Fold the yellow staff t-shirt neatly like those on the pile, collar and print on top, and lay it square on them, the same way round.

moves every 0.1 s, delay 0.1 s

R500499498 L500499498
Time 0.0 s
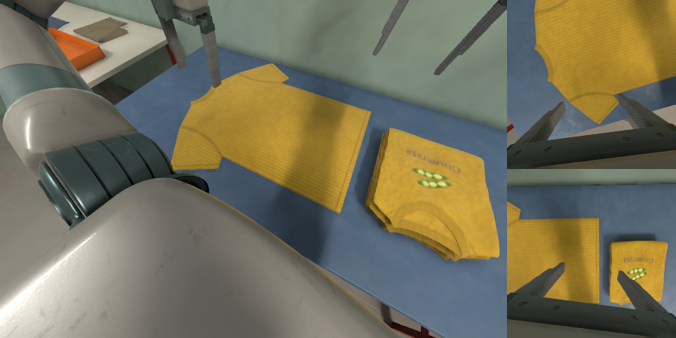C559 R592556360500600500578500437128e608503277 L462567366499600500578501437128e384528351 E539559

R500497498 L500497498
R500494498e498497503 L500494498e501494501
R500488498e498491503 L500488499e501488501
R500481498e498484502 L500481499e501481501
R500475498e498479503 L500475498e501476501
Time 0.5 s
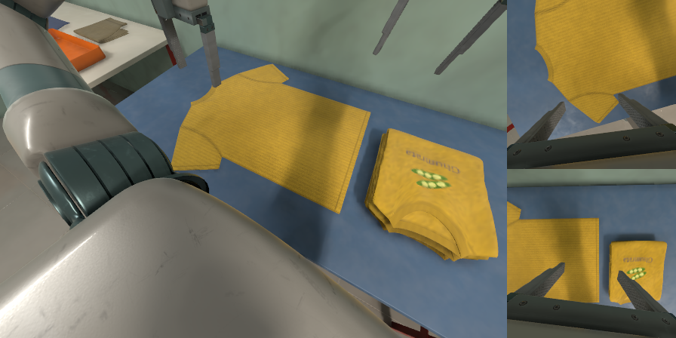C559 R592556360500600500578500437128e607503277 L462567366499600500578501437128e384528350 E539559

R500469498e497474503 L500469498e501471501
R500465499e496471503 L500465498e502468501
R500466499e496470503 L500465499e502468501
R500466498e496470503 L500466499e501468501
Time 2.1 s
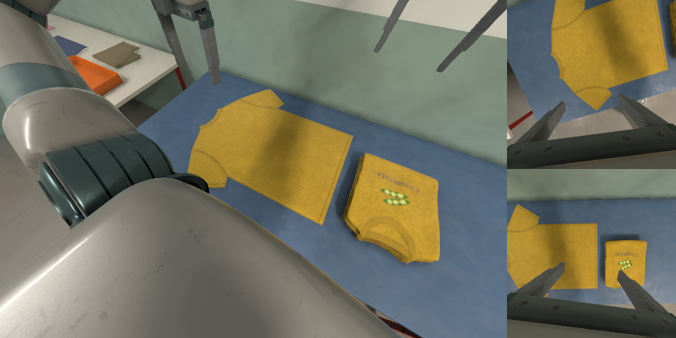C559 R592554360500600500578500437128e607502277 L462566366499600500578501437128e384528350 E539559

R500470498e497472503 L500470498e501470500
R500471498e498473503 L500471498e501471500
R500474498e499474503 L500473498e500472501
R500479498e500478503 L500479498e500476501
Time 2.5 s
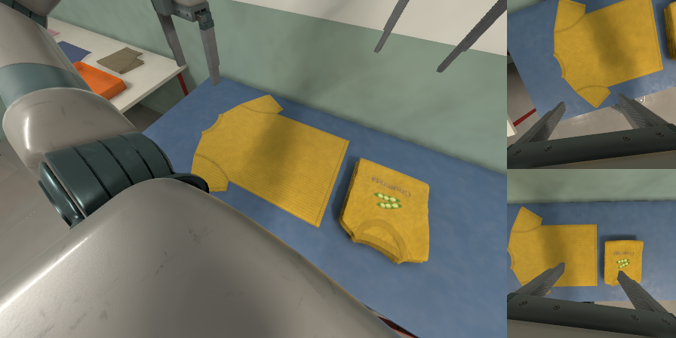C559 R592554360500600500578500437128e607502277 L462566366499600500578501437128e384528350 E539559

R500486498e500485502 L501485498
hold
hold
hold
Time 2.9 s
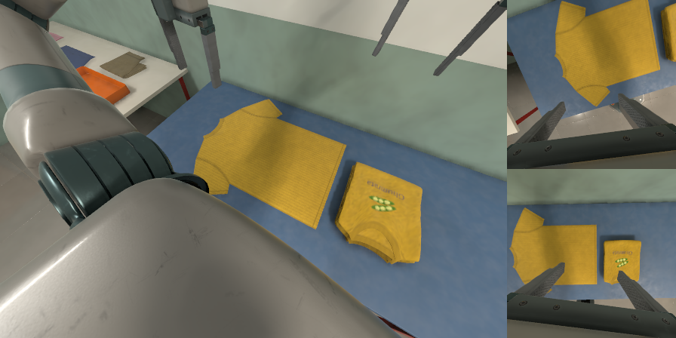C559 R592556360500600500578500437128e608503277 L462568366499600500578501437128e384529350 E539559

hold
B499502501
B496510508
B490523520
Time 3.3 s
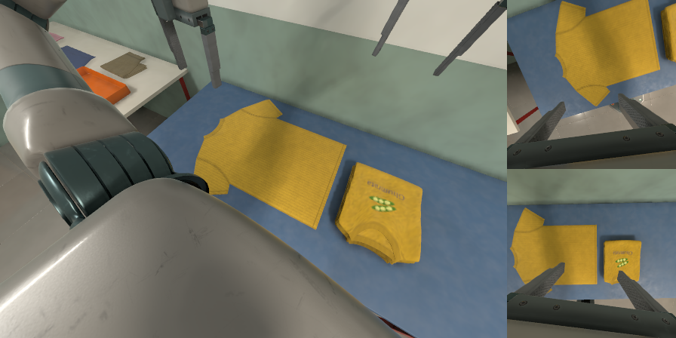C559 R592556360500600500578500437128e608503276 L462568366499600500578501437128e384529351 E539559

B483536531
B479545538
B478548540
B479544537
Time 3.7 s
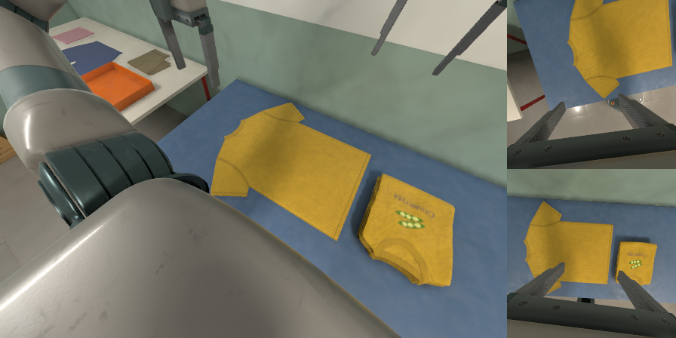C559 R591556360500600500578500437128e610503274 L461568365499600500578501437128e387529351 E539559

B483535530
B489522520
B496508509
hold
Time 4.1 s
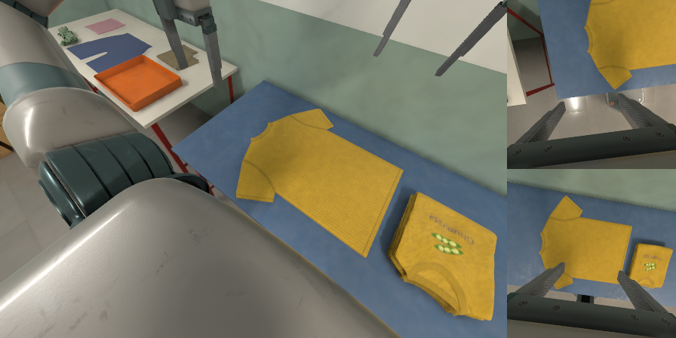C559 R593556359501600499578499437128e612503275 L464568365500600500578500437128e388528350 E539559

R504500498
hold
hold
hold
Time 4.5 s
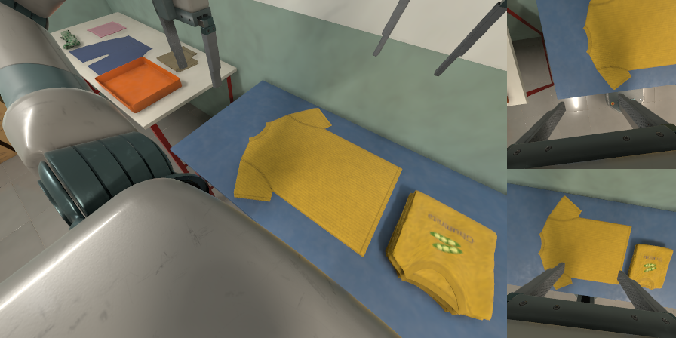C559 R592556360499600500578500437128e606503277 L462568366499600500578501437128e383528351 E539559

hold
hold
hold
hold
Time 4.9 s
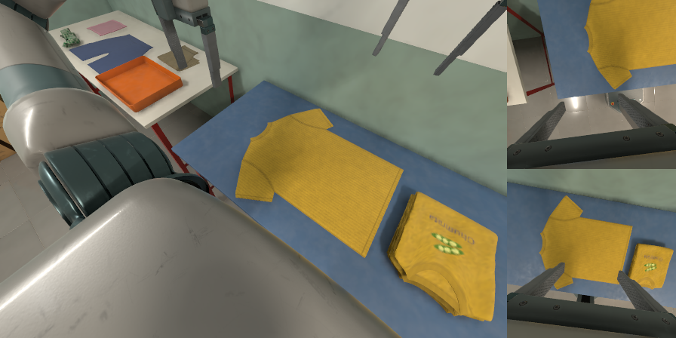C559 R592556360500600500578500437128e608503277 L463568365499600500578501437128e385528350 E539559

hold
hold
hold
hold
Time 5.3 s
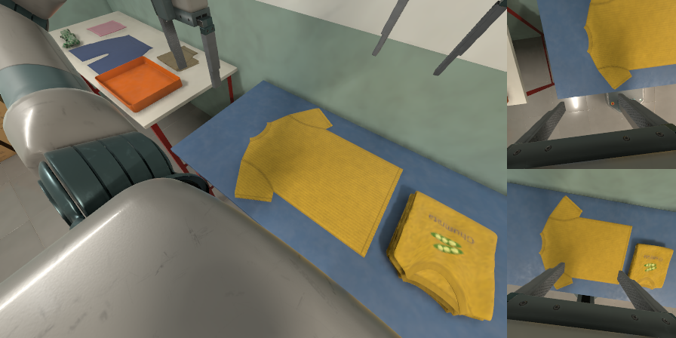C559 R592556360500600500578500437128e608503277 L462568366499600500578501437128e384529350 E539559

E490499
E465497
E431495
E400493
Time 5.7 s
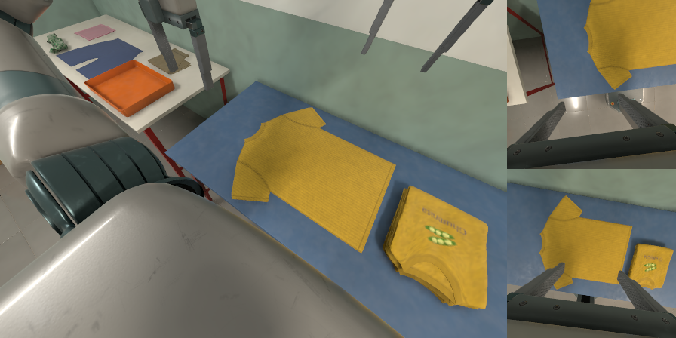C559 R582556366500600500582500443128e604503285 L453568362499600500582501443128e375529341 E535559

E384491
E388491
E410493
E445496
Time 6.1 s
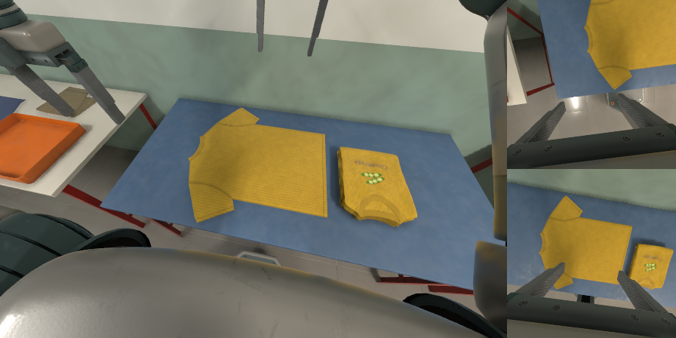C557 R514557388500600500599500486128e570503325 L400568326499600500599501486128e341529273 E508557

hold
hold
hold
hold
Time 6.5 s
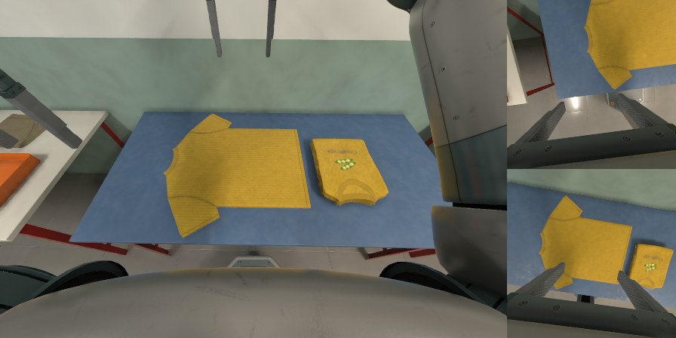C556 R493557388500600500600500500128e557504334 L388569312499600500600501500128e337529251 E500556

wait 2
R505503495 L502504501
R508506492500500500497 L503508503500500500496
R511510489 L504513505
R513511488500500500497 L504514506500500500497e500506507
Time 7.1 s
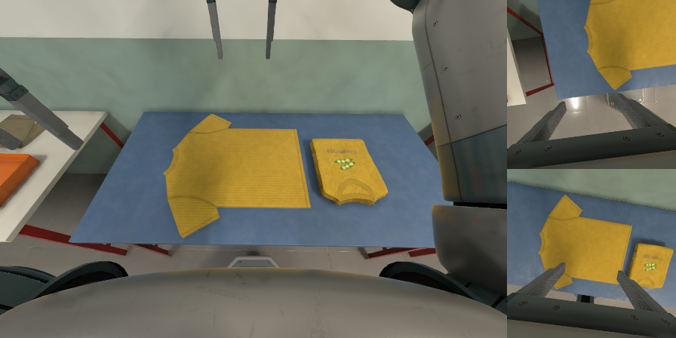C556 R494558387500600500600500500125e559504334 L388570312499600499600501500124e337530251 E500556

R513512486 L505516506e500508508
R514513485 L504517507500500500496e499510508
R515515484 L505520507e500505507
R517517482500500500494 L505522508501500500496e500505506
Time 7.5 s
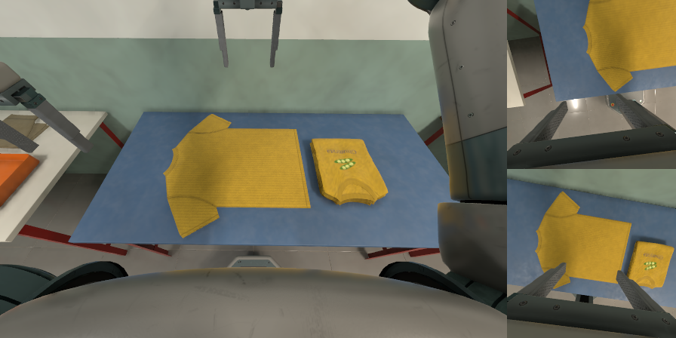C556 R497562383500600500600500500122e566504334 L389576315499600499600501500117e337532253 E500556

R519520481 L507524508
R520522479499500500496 L508526508501500500495
R522525477 L509529508
R523528476499500501495 L510532509500500500495
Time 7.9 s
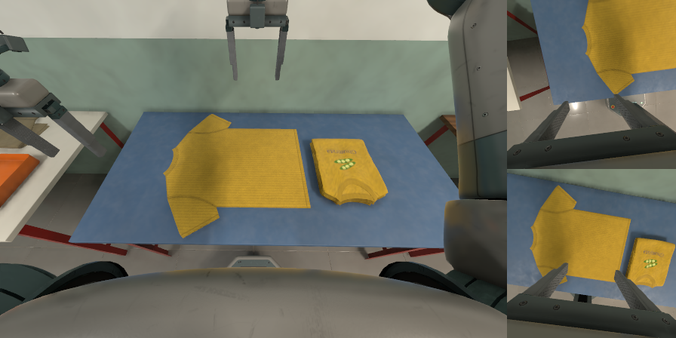C556 R503569378501600500600499500112e575506334 L391584318500600500600500500108e337533255 E500556

R525531474 L511535509
R526533472500500500495 L512537508500500500493
R528536470500500500500e535512495 L514540507
R528539469500500500494 L514542506501500500493e503509517
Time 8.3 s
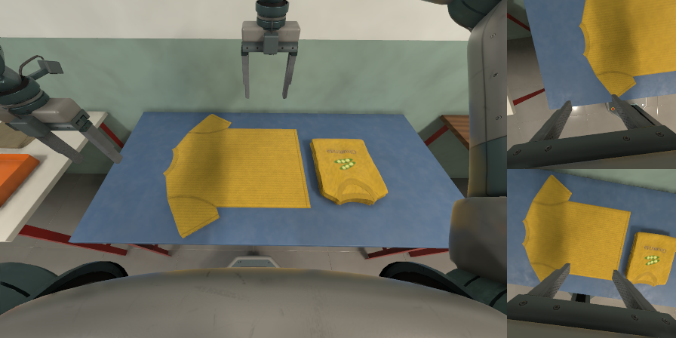C556 R511580370500600500600500500102e586509333 L394596321499600499600501500096e337534258 E500556

R530542468 L516543505e503509518
R530544468499500500494 L517544504501500500492
R530546467 L518545503
R530548467500500500494 L519546501501500500493e505511522
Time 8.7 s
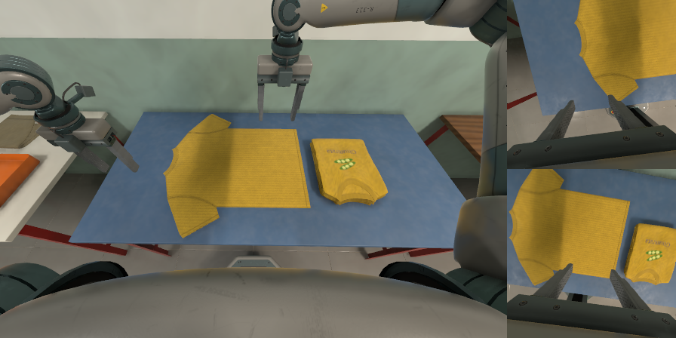C556 R520593360500600500600500500090e598514331 L399611323499600499600501500081e338536264 E500556

R530550467 L520546499
R530550467500500500494e528526494 L520546498501500499495
R529551467e526526494 L520545497
R528551468499500500494e525528494 L520544495500500499497e508517525
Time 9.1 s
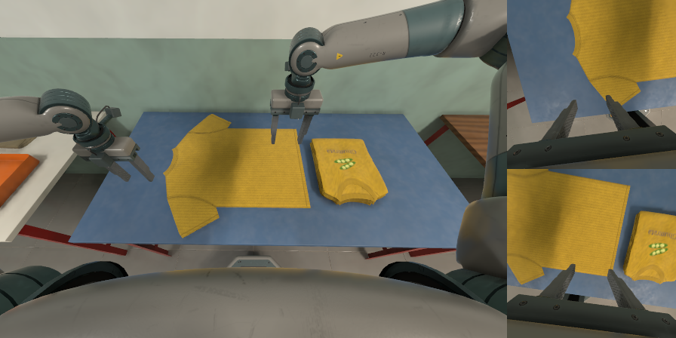C556 R529610350500600501600500500078e608522329 L405626323499600500600501500069e340539271 E500556

R527551469e523530494 L521543492
R525550471500500500496e522532494 L522541490
R524549473e519531494 L523539487
R522548474500500500497e519530494 L523537484501499500496
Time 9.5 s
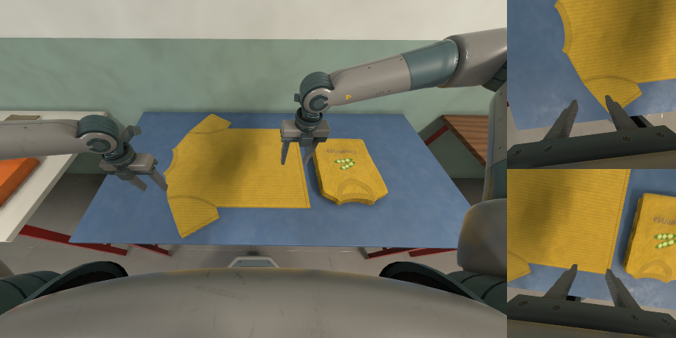C556 R537627340500600500600500500068e616531327 L411640321500600499600500500066e342544279 E500556

R520546476e514530495 L523534482
R519544477e515529494 L523532481
R517543479 L522529480500500500500
R515540481500500500496 L521527480500500500497
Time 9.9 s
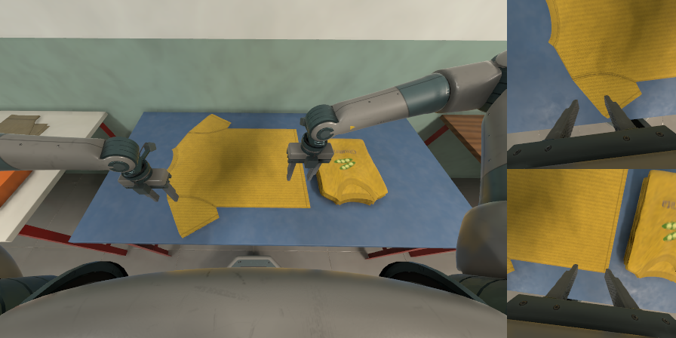C556 R544642333500600500600500500065e621541325 L419652316500600500600500501062e346549287 E500556

R514538483 L520524481
R512535485 L518522481
R511531486 L516519482
R509528487500500501497 L515517483
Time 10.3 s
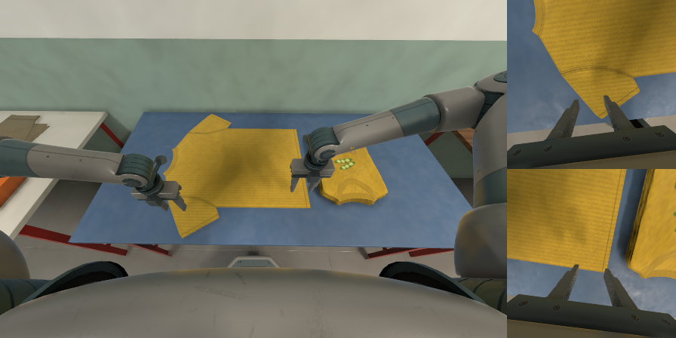C556 R548654328500600500600500500061e624550323 L425660310499600500600501501059e349555293 E500556

R509525488 L514515484e508520509
R508523490 L513514485500500500497e506524505
R507521492 L511512486
R506519492e501511498 L510511487
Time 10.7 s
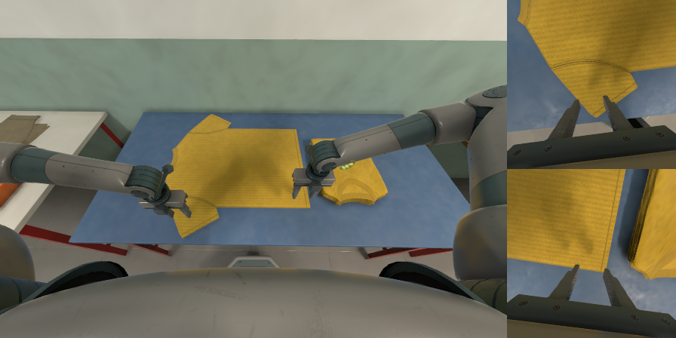C556 R551663325500600500600500500058e626557321 L429666305500600500600500501056e352562297 E500556

R505517493 L509510489
R505515493500500500497 L509509490
R503511495 L507506492
hold
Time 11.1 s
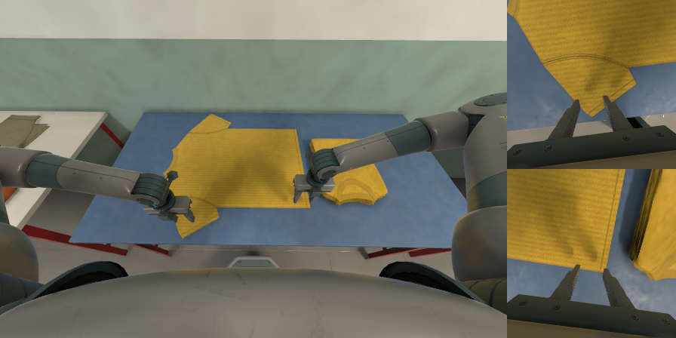C556 R552669322500600500600500500055e627560321 L432669302500600500600500501056e354567298 E500556

hold
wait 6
R501499498 L500499499
hold
hold
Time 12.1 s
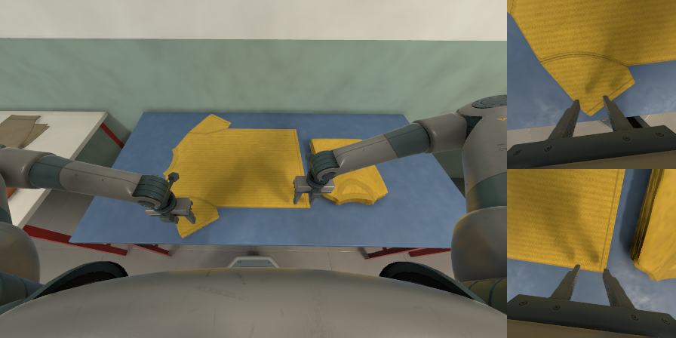C556 R553670322500600500600500500055e627562320 L433670301500600500600500501056e355569299 E500556

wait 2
R500501499 L501501498
R500503499 L501504498
R500505499 L501506497
R500506499 L501507497
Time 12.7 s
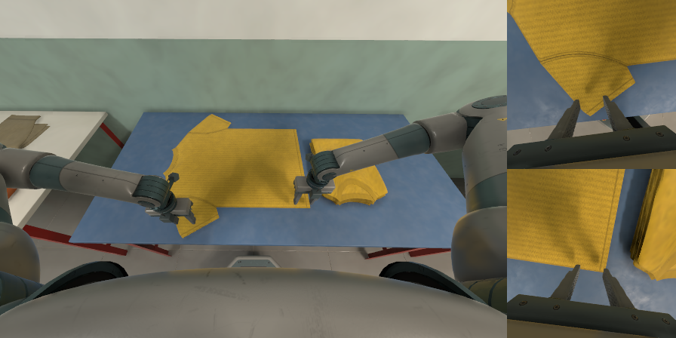C556 R553670322500600500600500500055e627562320 L433670301500600500600500501056e355569299 E500556

R500507499501499499500 L502506496
R500507499 L502506496
R500507500 L502506497500501499500
R500506500 L501507497
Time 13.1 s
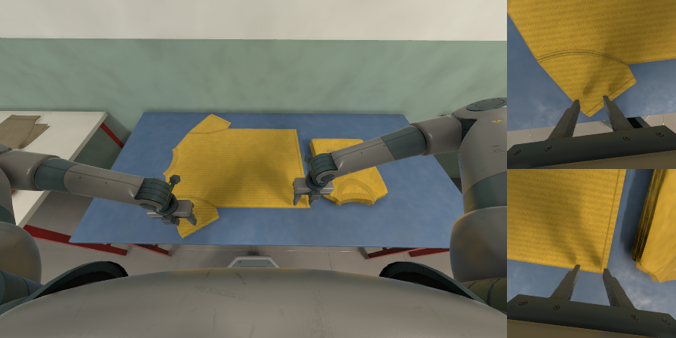C556 R553673322500600500600500501055e626564321 L433672300500600500600500501056e356571299 E500556

R500506499 L501507497
R500506499 L501507497
R500507499 L502506497
R500507500 L502506497
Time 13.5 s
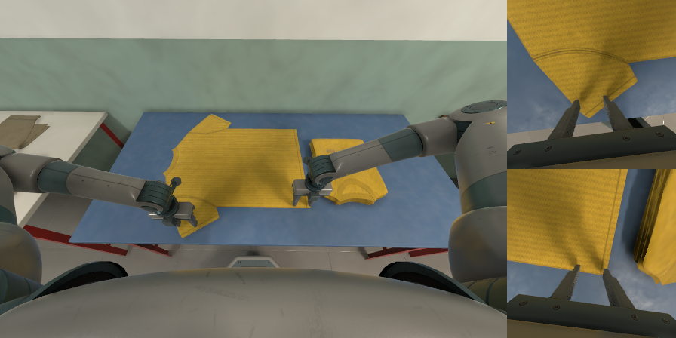C556 R553675322501600500600499501055e626565321 L433675300501600500600499500056e356572299 E500556

R500506500 L502506497
hold
hold
R501500499
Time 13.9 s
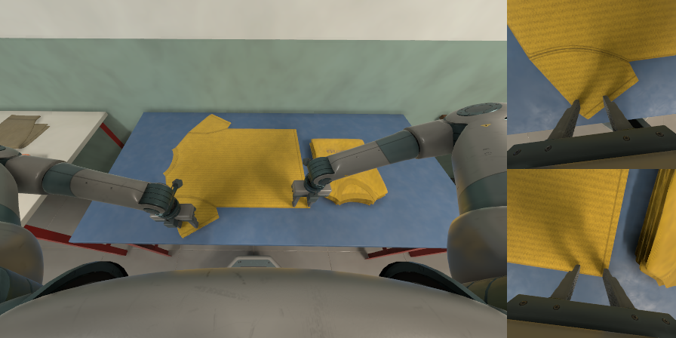C556 R552677322501600500600499501055e625567321 L434677299501600500600499500056e356574299 E500556

L500500499
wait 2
R500500499
R500501499 L500500499
R500502499 L500501499
R500502499 L500502499
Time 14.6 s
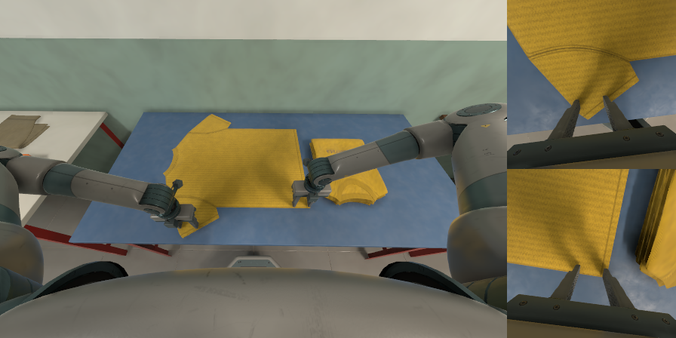C556 R553677322501600500600499501055e625567321 L434677299501600500600499500056e356574299 E500556

R500503499 L500502499
R500503499 L500502499
R500503499 L501502499
R500503499 L501503499
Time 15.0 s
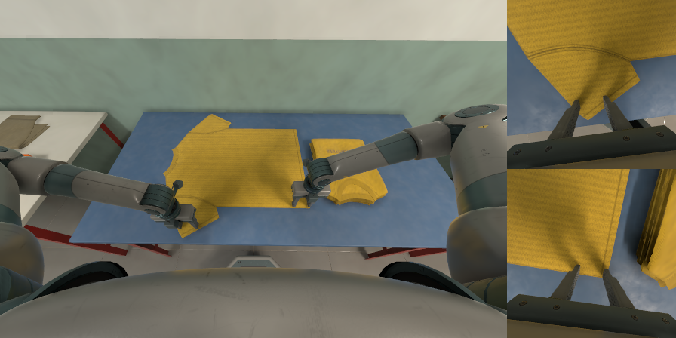C556 R553678322501600500600499501055e625568321 L434678299501600500600499500056e356575299 E500556

hold
L500502500
L500502500
hold
hold
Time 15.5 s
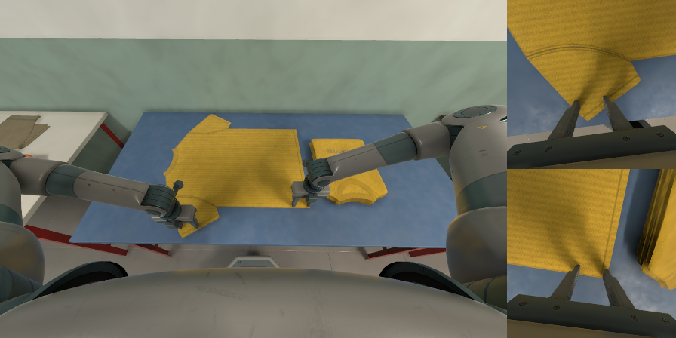C556 R552679323501600501600499501055e625568321 L434679299500600500600500500056e357575299 E500556

hold
R500502499500500500490 L500501500500500500490
R498502499500500500490 L500501500500500500490
R496502499500500500490 L500501499500500500490
R495502499 L500501499500500500493
R495501499500500501490 L500501499500500500490
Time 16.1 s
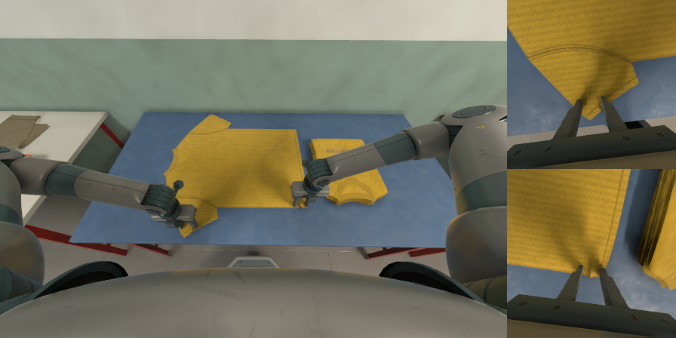C556 R552679323501600501600499501041e624568322 L434679299500600500600500500045e357575299 E500556

R495501499500500501490
R495502499500500500495 L500501499500500500490
R495502499 L500502499500500500490
R494502499500500500492 L500501499500500500493
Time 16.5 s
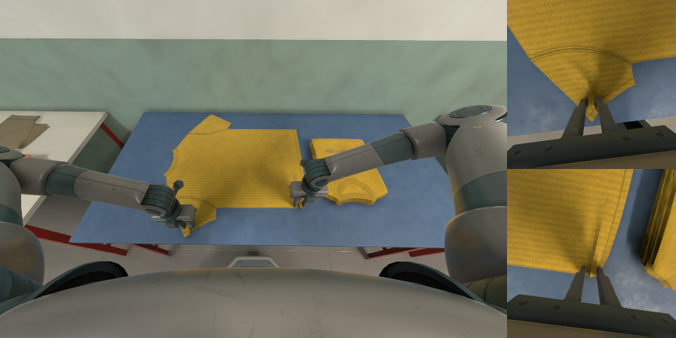C556 R550679323500600501600500501026e623569322 L434679299500600500600500500026e357575299 E500556

R494501499
R494502499500500501493 L500501499500500500492
R495502499 L500502499
R495502499500500500496 L500502499500500500496
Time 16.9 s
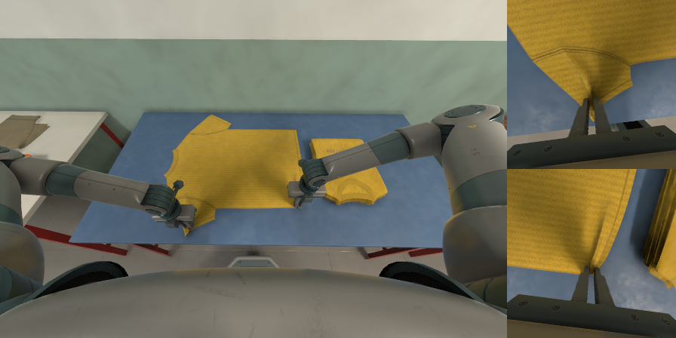C556 R549679323501600501600499501012e622569323 L434679299501600500600499500012e357575299 E500556

R495502499 L500501499
R495502499499500500495
R496502499
R497502499
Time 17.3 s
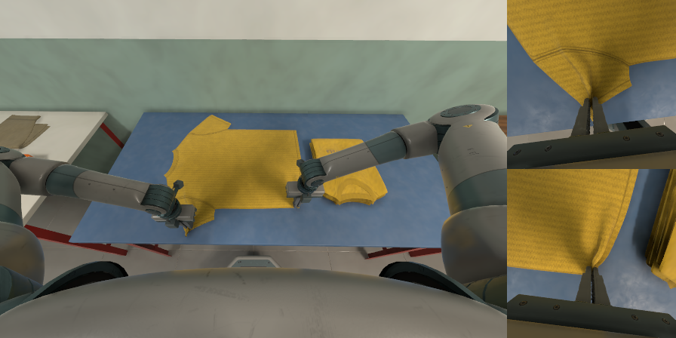C556 R547679323501600501600499501003e620570324 L434679299501600500600499500007e357575299 E500556

hold
R498501499
L499502499
hold
hold
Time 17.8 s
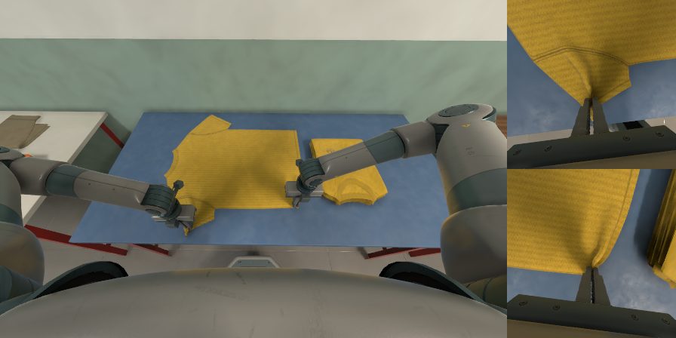C556 R546679323501600500600499501003e620570325 L434679299501600500600499500007e357575299 E500556

hold
R500500500 L500498502499500501500
R500497501499500501500 L500493505
R500494503497500501500 L500487509498500501500
R500491505496500501500 L501482511498500500495
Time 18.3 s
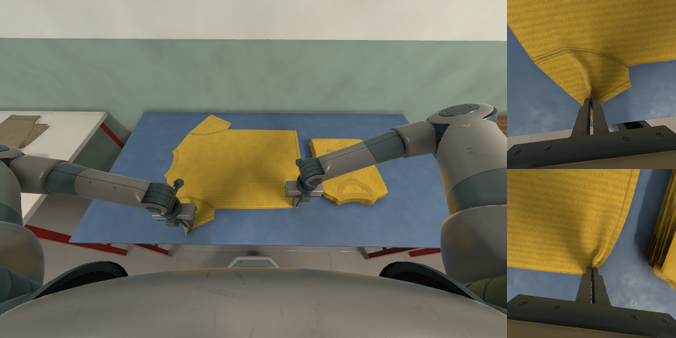C556 R546678323500600500600500501003e620570324 L434678300500600499600500500007e357575299 E500556

R501489506496500500500 L501477514497500500500
R501487507495500500500 L501473518497499500500
R501485509494500500500 L501468523496499500500
R501483512493500501500 L501465527495500501500
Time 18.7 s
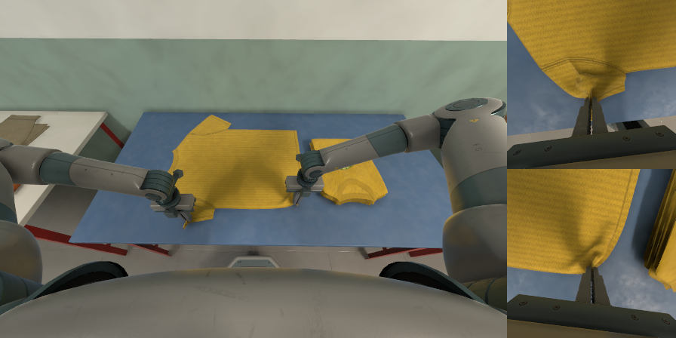C556 R547675325500600494600500501003e620566325 L434671305500600496600500500005e357569301 E500556

R502482514492500500500 L502461532495500501500e506466515
R503482516491500500500 L502458535495500500500
R503482517490500500500 L503458538495500500500
R503483517490500500500 L503459540495500500500
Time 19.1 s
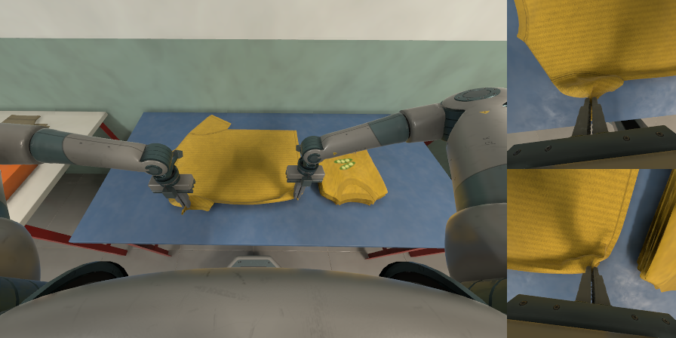C556 R547670330500599485600500501003e620561326 L434658316500600490600501501005e358560304 E500556

R502484517490500500500 L502464540494500500500
R502487516490500500500 L502468539494500500500
R502489515491500500500 L502474536494500500500
R502491514492500500500 L502479533495500500500
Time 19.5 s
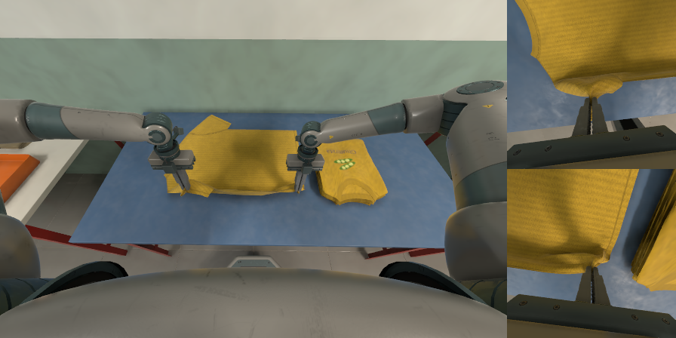C556 R548665335500597474600500501003e618558327 L435647329500599484600501501005e361551308 E500556

R501493511494500500500 L501484528496500500500
R501495509495500500500 L501487524497500500500e512492512
R501496507496500500500 L501490520498500500500
R501497506497500500500 L501492516
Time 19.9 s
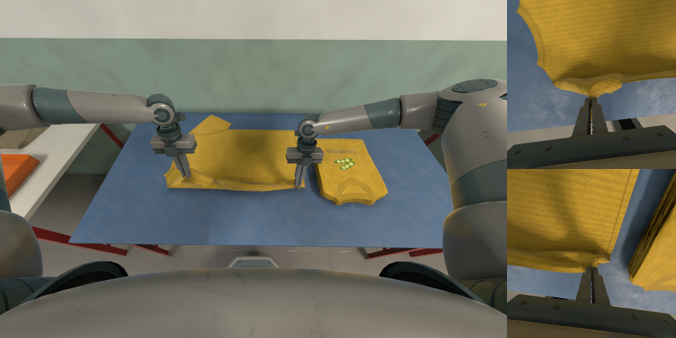C556 R548663339500594467600500501003e616558328 L435642338500598479600500501005e364548312 E500556

R501498504498500500500 L501495510499500500500
hold
hold
hold
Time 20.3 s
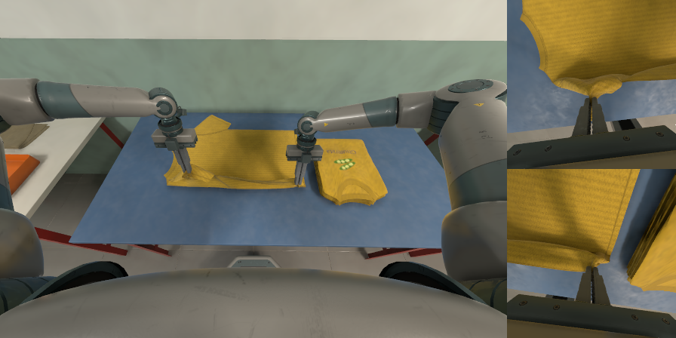C556 R548663341500593464600501501003e614559329 L435641342500597477600500501005e366547314 E500556

hold
hold
hold
hold
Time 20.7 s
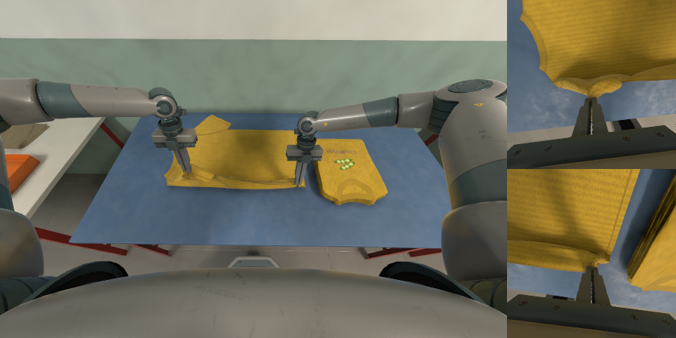C556 R548662341500593464600501501003e614559329 L435641342500597477600500501005e366547314 E500556

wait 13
L500499498
R500499497 L500499497 B501500500
R500499496 L500499495 B503500500
R500499494 L500499494 B505500500
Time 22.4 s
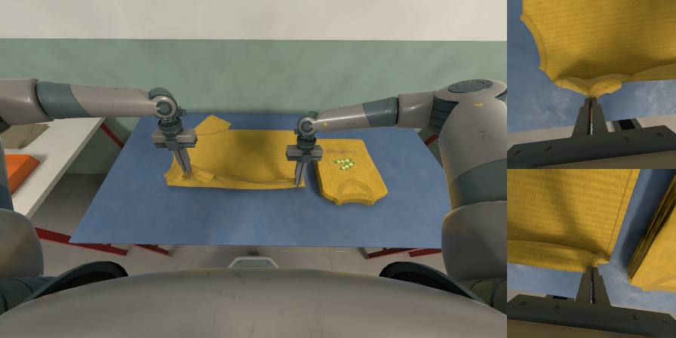C556 R548662341500593464600501501003e615559329 L435641341500597477600500501005e366547314 E500556

R501500492 L500500493 B506500500
R501500490 L500500491 B508500500
R501500487e502498499 L500499488 B509500500
R500499486 L500499486 B511500500
